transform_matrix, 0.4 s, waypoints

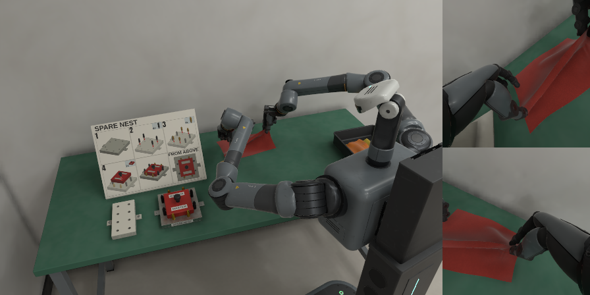R 691 -44 898, 6 25 -97, 96 -29 -2, 0, tips 15 33 124, 23 47 124, 6 44 66, -13 42 58. L 703 149 880, 0 1 -100, -98 19 0, 33, tips 17 -12 124, 27 -80 125, 6 -44 75, -13 -40 67. Base. Camera -461 745 1778, 74 -35 -58, -47 -88 -6
right matrix: 0.287 0.956 0.057 0.691 0.923 -0.292 0.249 -0.044 0.255 -0.018 -0.967 0.898; gripper: 0.000; thumb: 0.015 0.033 0.124; index: 0.023 0.047 0.124; middle: 0.006 0.044 0.066; ring: -0.013 0.042 0.058
left matrix: -0.191 -0.982 -0.001 0.703 -0.982 0.191 0.007 0.149 -0.007 0.002 -1.000 0.880; gripper: 0.033; thumb: 0.017 -0.012 0.124; index: 0.027 -0.080 0.125; middle: 0.006 -0.044 0.075; ring: -0.013 -0.040 0.067
base: 0.000 0.000 0.000

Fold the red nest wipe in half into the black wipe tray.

right matrix: 0.287 0.956 0.063 0.692 0.924 -0.293 0.245 -0.043 0.253 -0.013 -0.967 0.907; gripper: 0.001; thumb: 0.017 0.044 0.121; index: 0.022 0.041 0.121; ring: -0.014 0.043 0.058
left matrix: -0.189 -0.982 -0.001 0.700 -0.982 0.189 0.008 0.148 -0.007 0.003 -1.000 0.880; gripper: 0.034; index: 0.026 -0.080 0.125
